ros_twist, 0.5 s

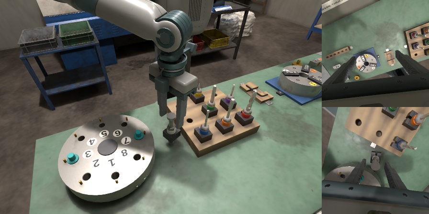R 659 -197 83, 0 0 -100, 85 52 0, 60. L 638 348 315, 0 0 -100, 0 -100 0, 128. Camera 1037 -289 481, -73 12 -67, 19 98 -3

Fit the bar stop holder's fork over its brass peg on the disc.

right_twist: {linear: {x: 0.001, y: 0.000, z: -0.091}, angular: {x: 0.01, y: 0.00, z: 0.01}}
right_gripper: {position: 0.060}
left_twist: {linear: {x: 0.000, y: 0.000, z: 0.000}, angular: {x: 0.00, y: 0.00, z: 0.00}}
left_gripper: {position: 0.128}
